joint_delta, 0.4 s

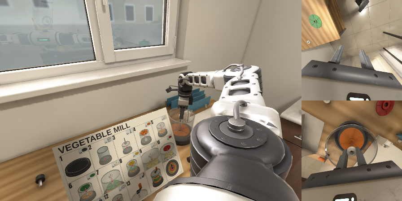R joints 82 98 -103 60 -78 72 -53, 227 -711 936, 0 0 -100, 23 -97 0, 25. L joints 94 63 -70 121 104 -109 91, 351 250 1138, 0 0 -100, -50 87 0, 49. Torso joints 476. Base. Head -62 29. Camera 83 -80 1376, 41 -77 -49, -88 -47 0

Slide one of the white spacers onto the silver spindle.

R486488475488527468492476 B500500500
